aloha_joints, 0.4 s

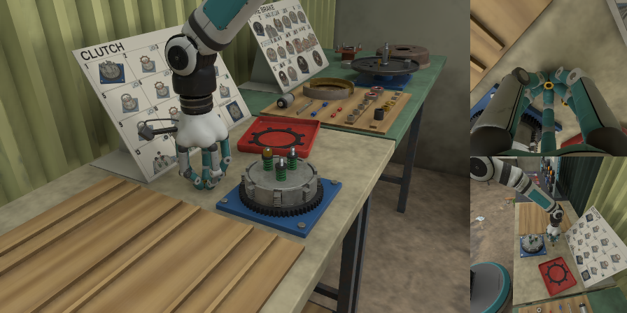R joints 0 65 67 0 48 100, 724 4 16, 0 0 -100, -17 -98 0, 15, tips 0 -15 147, 15 -5 147, 9 13 147, -9 13 147, -15 -5 147. Torso joints 733. Camera 331 532 398, 46 -76 -45, -87 -49 -6
[-0.003, 1.138, 1.173, 0.004, 0.829, 1.746, 0.10, 0.000, -0.015, 0.147, 0.015, -0.005, 0.147, 0.009, 0.013, 0.147, -0.009, 0.013, 0.147, -0.015, -0.005, 0.147, 0.733]

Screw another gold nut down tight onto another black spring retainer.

[-0.003, 1.138, 1.172, 0.004, 0.830, 1.746, 0.00, 0.000, -0.010, 0.145, 0.008, -0.003, 0.144, 0.005, 0.006, 0.145, -0.006, 0.008, 0.145, -0.009, -0.002, 0.145, 0.733]
